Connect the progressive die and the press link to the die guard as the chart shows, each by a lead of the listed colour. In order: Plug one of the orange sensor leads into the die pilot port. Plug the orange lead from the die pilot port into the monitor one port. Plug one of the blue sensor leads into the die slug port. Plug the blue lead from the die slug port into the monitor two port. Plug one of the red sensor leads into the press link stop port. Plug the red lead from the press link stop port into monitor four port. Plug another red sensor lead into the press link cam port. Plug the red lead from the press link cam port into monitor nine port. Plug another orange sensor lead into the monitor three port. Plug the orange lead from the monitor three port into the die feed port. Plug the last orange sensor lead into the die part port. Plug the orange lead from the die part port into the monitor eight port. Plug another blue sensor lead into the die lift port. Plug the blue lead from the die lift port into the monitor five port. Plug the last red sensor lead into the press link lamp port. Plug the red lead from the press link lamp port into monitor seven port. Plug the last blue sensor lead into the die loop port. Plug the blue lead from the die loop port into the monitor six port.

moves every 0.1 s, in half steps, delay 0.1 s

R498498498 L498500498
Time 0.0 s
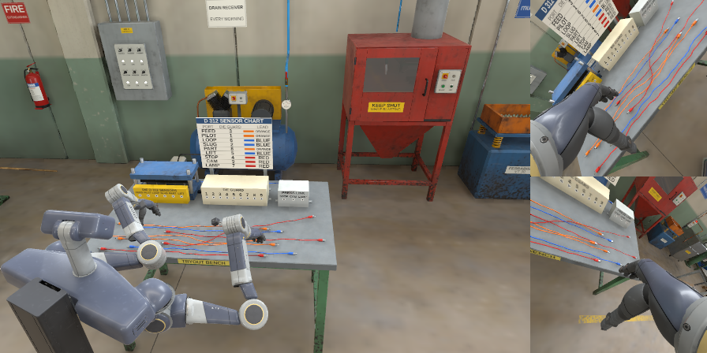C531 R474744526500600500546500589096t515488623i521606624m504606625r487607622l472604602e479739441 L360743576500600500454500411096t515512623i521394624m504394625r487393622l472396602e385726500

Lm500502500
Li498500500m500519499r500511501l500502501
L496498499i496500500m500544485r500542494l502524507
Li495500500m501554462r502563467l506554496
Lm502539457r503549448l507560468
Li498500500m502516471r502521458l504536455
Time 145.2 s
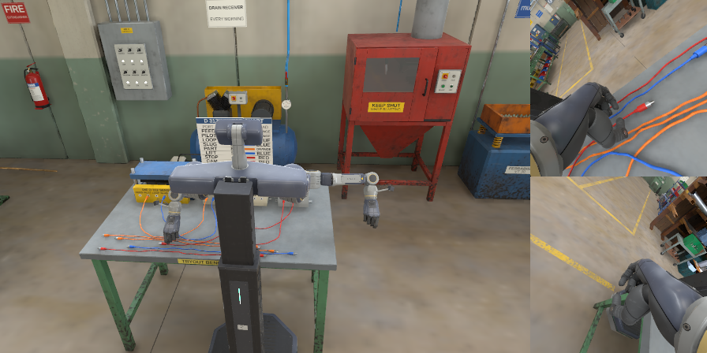C531 R628788609502600500489500401009t518530606i518564608m506544574r490540566l479539560e551733637 L369799606497600500515500599009t517470606i518436608m506457574r490460566l478461560e451738646

hold
hold
hold
R496498501 L498500498
L496502499
R496498499
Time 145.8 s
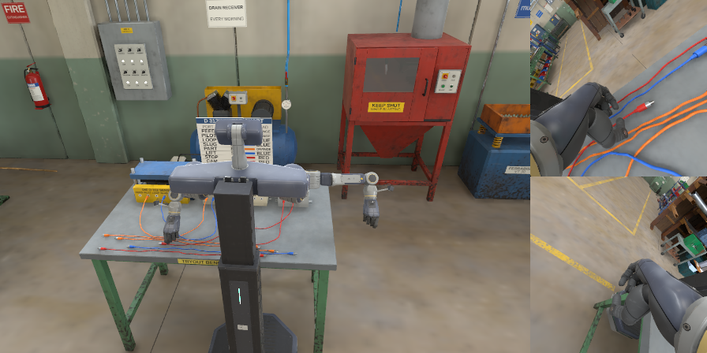C531 R628787609502600500489500401009t518530606i518564608m506544574r490540566l479539560e550733637 L369799606497600500515500599009t517470606i518436608m506457574r490460566l478461560e451738646

hold
hold
hold
L488504498500502500500e491500505
L476510499500504500500e479506509
L462518501500504500500e469514510
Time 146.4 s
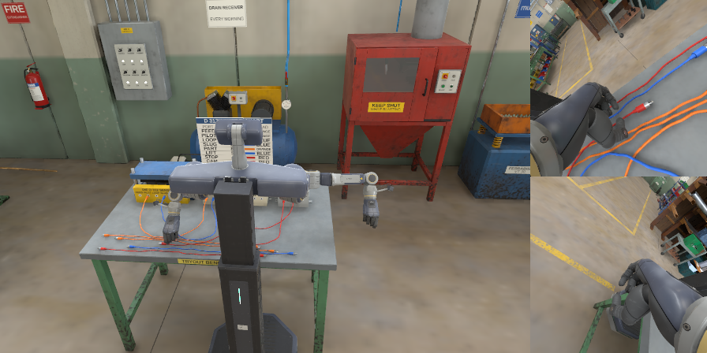C531 R628788609502600500489500401009t518530606i518564608m506544574r490540566l479539560e550733637 L367800606497600500516500599009t517470606i518436608m506457574r490460566l478461560e449738647

L456526504500506500500
L469528506
L487528510
L497524508
L501520504
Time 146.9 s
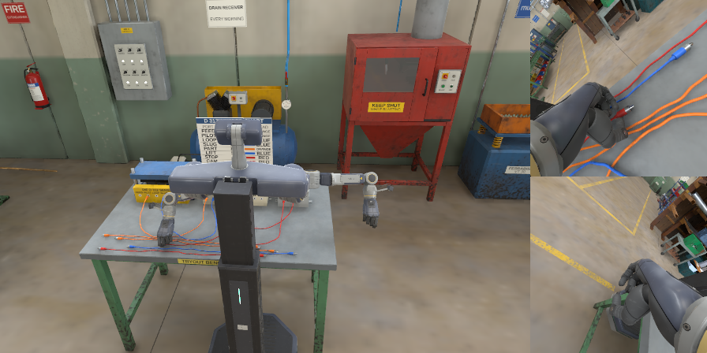C531 R627787609502600500489500401009t518530606i518564608m506544574r490540566l479539560e550733637 L360807608497600500519500598009t517470606i518436608m506457574r490460566l478461560e443743647

L500512500
hold
Lt500496501i500504501
hold
Li500504501
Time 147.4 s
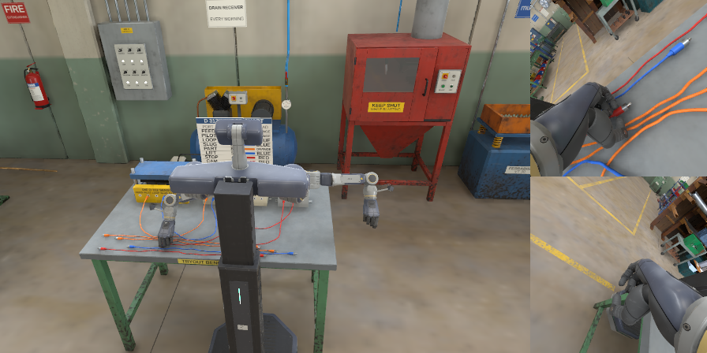C531 R628788609502600500489500401009t518530606i518564608m506544574r490540566l479539560e550733637 L360808609497600500519500598007t518469606i518438607m506457574r490460566l478461560e443743647

Lt500497500i501505500
Lt500497500
Lt500499499i500503499
Lt501490495i502510495m500500498r500500498l501500498
Lt502483490i503516490m500500497r500500497
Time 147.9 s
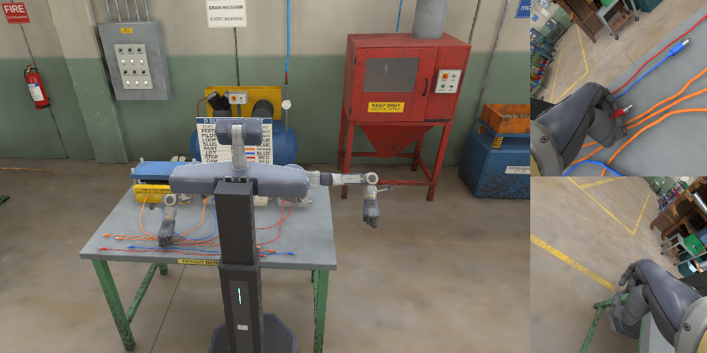C531 R628788609502600500489500401009t518530606i518564608m506544574r490540566l479539560e550733637 L360808609497600500519500598003t518467606i518442607m506457574r490460566l478461560e443743647

Lt502481489i503517489m500500497r500500497l501500497
Li503517490m500500497r500500497
Lm500500497r500500497l501500497
Lt503482491m500500497r500500497
Lm500500497r500500497l500500498
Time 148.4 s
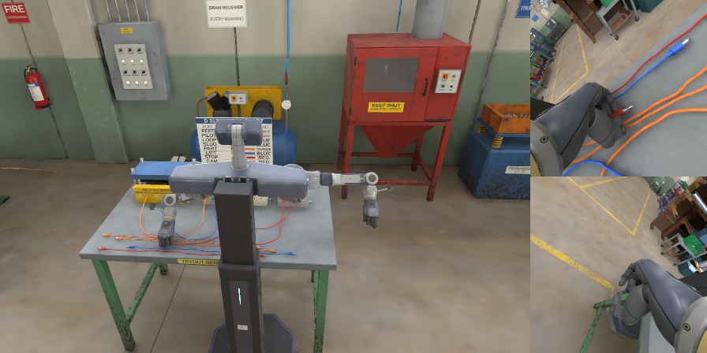C531 R628787609502600500489500401009t518530606i518564608m506544574r490540566l479539560e550733637 L360808609497600500519500598000t517465605i519443606m506456569r490460561l479461555e443743647

L500498498m500500497r500499497l500500498
L500488498
L504468499502502500500t503481490i504518489m500500497r500499498l500499498
L510444503502504500500
L534444510500512500500e550464494
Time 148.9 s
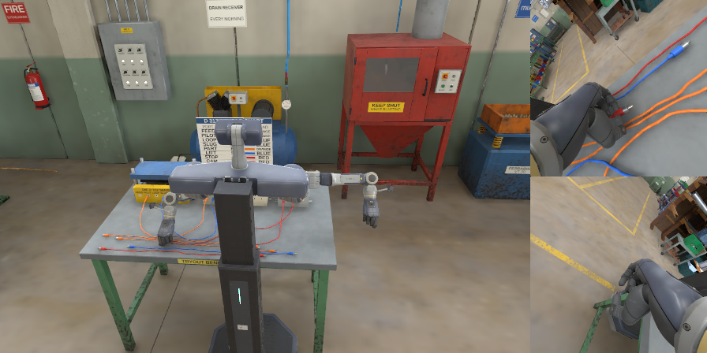C531 R627787609502600500489500401009t518530606i518564608m506544574r490540566l479539560e550733637 L361803609497600501520500598000t517464605i518443608m506456564r490459558l479460552e446740647

R500500498 L565462520500522500500m500499499r499499499l500499499
L586480529500530500500
L595490530500532500500
L597496530500532498500i504519488r500498499l500499500
L597498532500534498500e593452393
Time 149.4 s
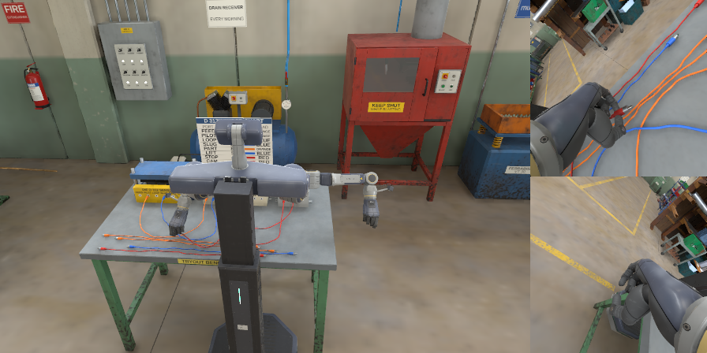C531 R628788609502600500489500401009t518530606i518564608m506544574r490540566l479539560e550733637 L382795617497600502543500590000t517464605i518443608m506455563r490458557l478459551e475731628

L595500534500534500500
L595500534500532500500
L597500532500532498500
L597498534500534498500e529466397
L595498534500534498500e517468413
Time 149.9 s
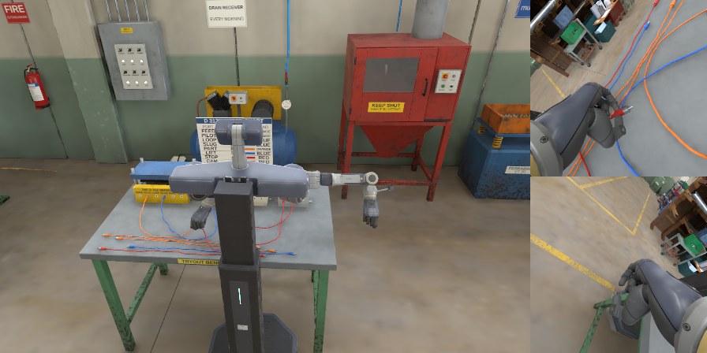C531 R628788609502600500489500401009t518530606i518564608m506544574r490540566l479539560e550733637 L409795626497600502569500572000t517464605i519443608m506455563r490457556l478458551e490720596

L595498534500534498500e508474424
L595498534500532500500e504482433
L597498532500532500500e499490444
L595500532500534498500e498492454
L595498534502534498500e497492464
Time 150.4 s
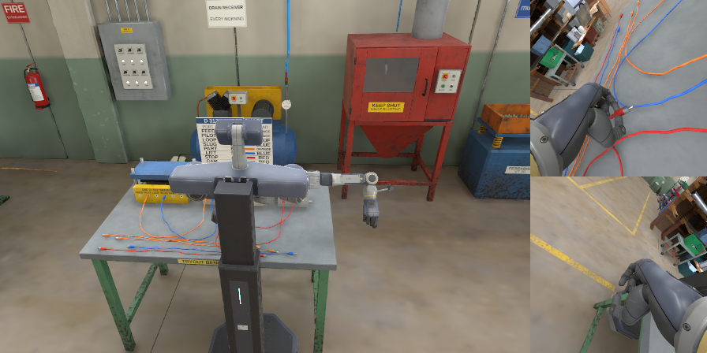C531 R628788609502600500489500401009t518530606i518564608m506544574r490540566l479539560e550733637 L437794636498600502589501546000t517464605i519443608m506455563r490457556l478458551e491715578

L595498534502532500500e497496476
L595498532500532500500e498498484
L595500532500534498500e499502490
L597498534500534498500e500504500
L591496531500532500500e501504508
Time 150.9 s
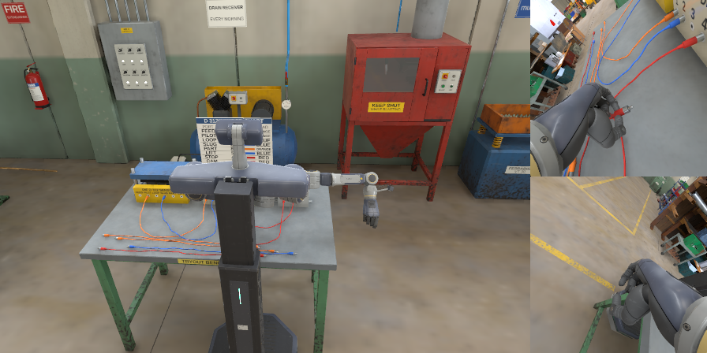C531 R628788609502600500489500401009t518530606i518564608m506544574r490540566l479539560e550733637 L464794645499600503599500515000t517464605i519443608m506455563r490457556l478458551e491715574

L580498528502528500500
L561500520502522498500
L536498512500514498500
L517498506500506498500
L506500503
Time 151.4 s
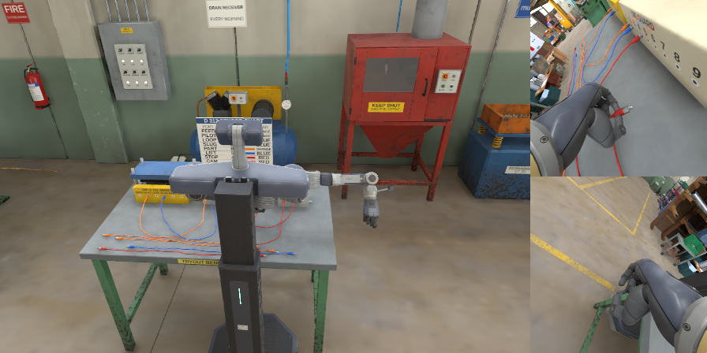C531 R628788609502600500489500401009t518530606i518564608m506544574r490540566l479539560e550733637 L481793651500600503600501495000t517464605i519443608m506455563r490457556l478458551e491716576

L502500500
L500498498500502500500
hold
hold
hold
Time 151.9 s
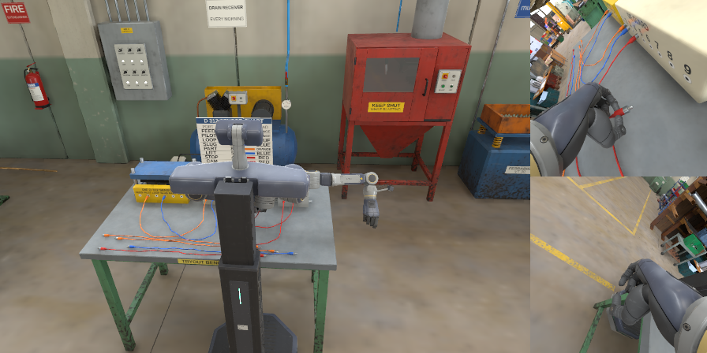C531 R628788609502600500489500401009t518530606i518564608m506544574r490540566l479539560e550733637 L483793652500600503600500493000t517464605i519443608m506455563r490457556l478458551e491716576

L500500512
L502502530502496500500e503502536
L503504552502494500500e504504560
L504506566500494498500e502506578
L506506566
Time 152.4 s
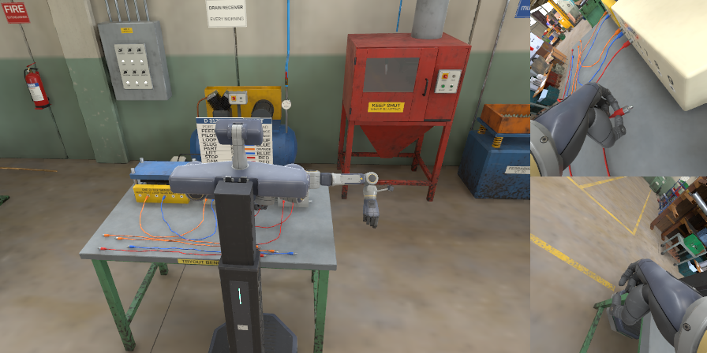C531 R628788609502600500489500401009t518530606i518564608m506544574r490540566l479539560e550733637 L484794663500600503600500497000t517464605i519443608m506455563r490457556l478458551e491718588

L505506558502498500500
L503508542
L502506530
L501502522
L501500520
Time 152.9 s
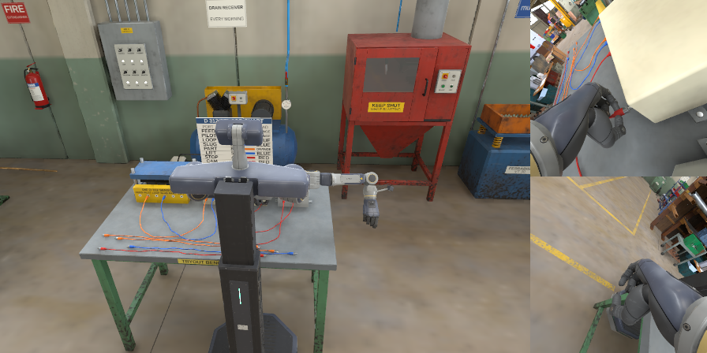C531 R628788609502600500489500401009t518530606i518564608m506544574r490540566l479539560e550733637 L485796675500600504600500498000t517464605i519443608m506455563r490457556l478458551e489721600

L500498518
L500498514
L500498512e495494521
L500498514
L502496516
